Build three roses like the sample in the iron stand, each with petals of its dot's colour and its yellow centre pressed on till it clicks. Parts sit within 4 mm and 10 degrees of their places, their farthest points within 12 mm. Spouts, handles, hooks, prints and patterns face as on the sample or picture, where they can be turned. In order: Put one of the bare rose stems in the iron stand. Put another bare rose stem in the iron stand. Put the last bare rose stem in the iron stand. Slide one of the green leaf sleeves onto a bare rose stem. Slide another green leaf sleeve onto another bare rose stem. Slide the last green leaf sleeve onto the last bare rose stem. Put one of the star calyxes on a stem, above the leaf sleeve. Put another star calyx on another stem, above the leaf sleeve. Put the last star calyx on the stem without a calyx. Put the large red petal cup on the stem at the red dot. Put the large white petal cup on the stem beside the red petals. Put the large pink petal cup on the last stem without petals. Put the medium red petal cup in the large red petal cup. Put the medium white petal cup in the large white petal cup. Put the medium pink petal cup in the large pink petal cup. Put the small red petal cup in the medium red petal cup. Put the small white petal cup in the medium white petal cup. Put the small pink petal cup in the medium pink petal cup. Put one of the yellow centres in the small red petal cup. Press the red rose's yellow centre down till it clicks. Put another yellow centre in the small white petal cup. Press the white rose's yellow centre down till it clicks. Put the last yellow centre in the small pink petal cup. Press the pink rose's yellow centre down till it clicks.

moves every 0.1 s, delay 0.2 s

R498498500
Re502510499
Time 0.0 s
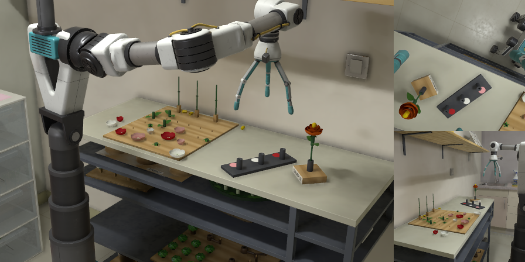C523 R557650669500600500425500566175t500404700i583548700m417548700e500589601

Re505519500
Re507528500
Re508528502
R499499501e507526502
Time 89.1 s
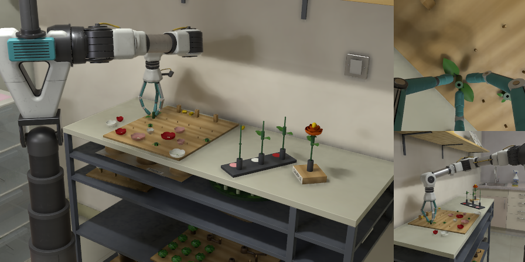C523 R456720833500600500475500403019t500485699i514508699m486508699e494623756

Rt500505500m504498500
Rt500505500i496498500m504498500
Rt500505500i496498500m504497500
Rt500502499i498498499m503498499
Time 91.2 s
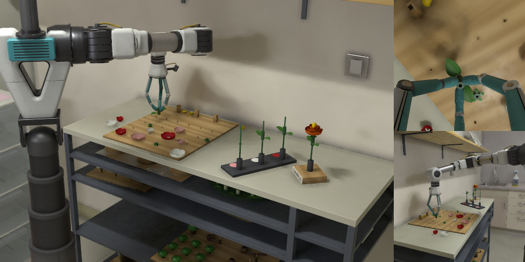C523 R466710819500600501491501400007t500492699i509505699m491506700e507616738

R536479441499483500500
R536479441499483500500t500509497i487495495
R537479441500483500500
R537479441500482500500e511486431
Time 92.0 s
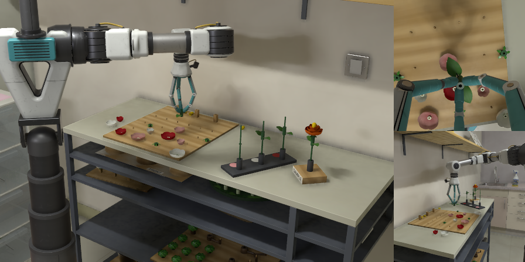C523 R491697780500600501530501405007t500492699i509506699m490505700e519607693

R536480441499482500500e489488433
R536479441499483500500e485491433
R537480441500483500500e481493435
R536479441500483500500e478493438
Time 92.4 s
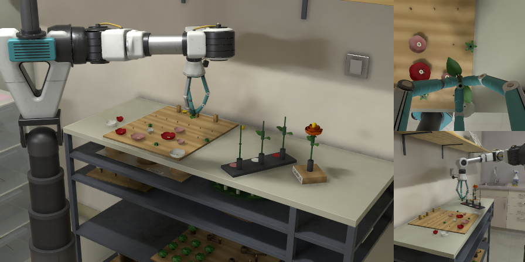C523 R504691760500600500549500413007t500492699i509506699m490505700e516602670

R536479441500482500500e476494443
R536480442499482500500e475495447
R536480442499483500500e474496452
R536480442499483500500i488493495m515492493e474498457
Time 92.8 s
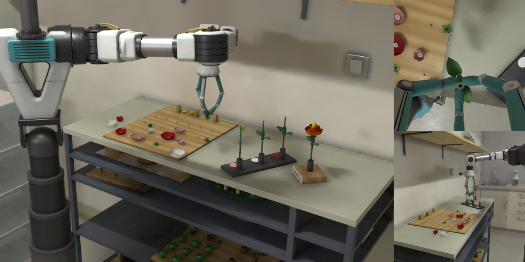C523 R517684741500600501565501424007t500492699i509506699m490505700e508600649

R536480443499483499500
R534481445499483499500
R530483452500485499500
R525485460500488500500e485505481
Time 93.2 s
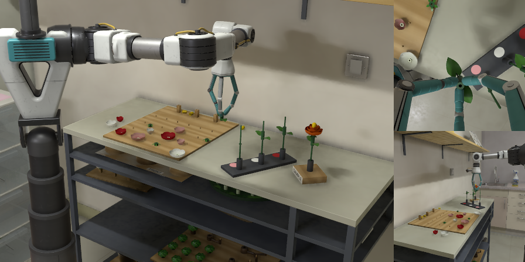C523 R529678721500600500579500438007t500492699i509506699m490505699e499599635

R518489471500491500500e492526487
R513492481499494500500e499546494
R507496490e504543502
hold
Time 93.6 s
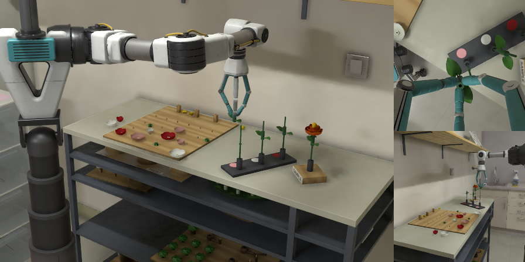C523 R538673707500600501587501450007t500492699i509506699m490505699e494604628

hold
R498498501
hold
hold
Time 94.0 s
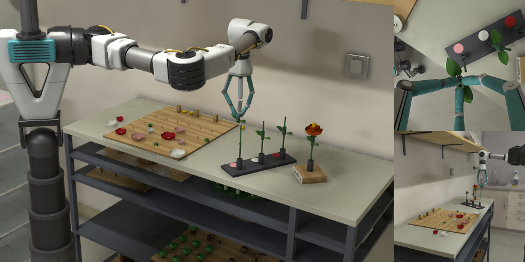C523 R539673706500600500587500451007t500492699i509506699m490505699e494611628

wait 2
R498499503
R497499504
hold
R498499502
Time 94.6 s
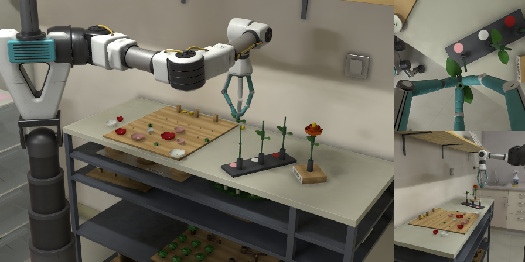C523 R539673706500600500587500451007t500492699i509506699m490505699e495611629

hold
hold
R502501502500498500500
R505503504
R508505506500497500500
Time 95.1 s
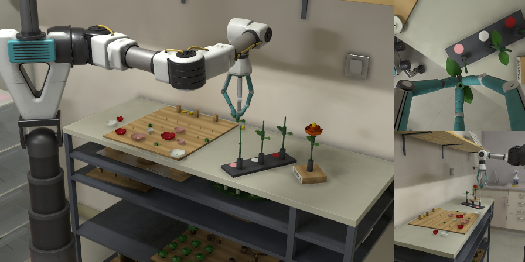C523 R539673707500600500587500451007t500492699i509506699m490505699e495611629

R508505506500497500500
R505505505
R502504503
R500504502
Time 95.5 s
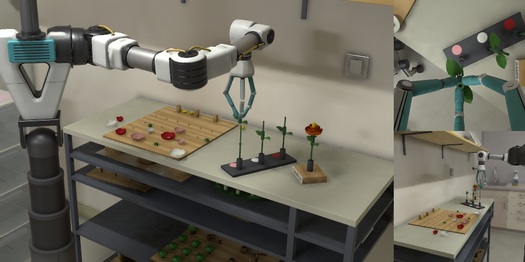C523 R542675708500600500589500454007t500492699i509506699m490505699e496611631

R499505501
R498506501
R498507501
R498509501t499508497i487494494
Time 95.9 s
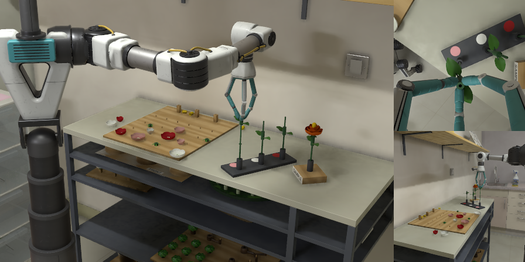C523 R542677708500600500589500455007t500492699i509506699m490505699e497612631

R499512501
R499516500
R499519500
R498521500
